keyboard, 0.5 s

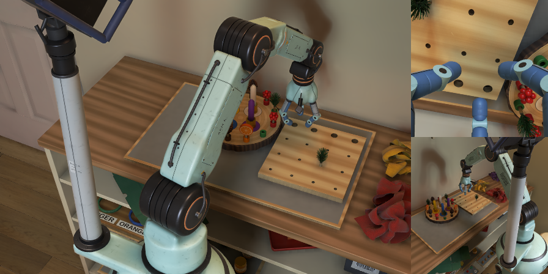R 240 1110 1270, 1 100 3, -74 -1 68, 44, tips 0 -30 147, 26 15 146, -26 15 146. Base. Camera 1258, -3 68 73, 100 4 0

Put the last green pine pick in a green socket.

> d56 f35 s76 k1 e11 j1
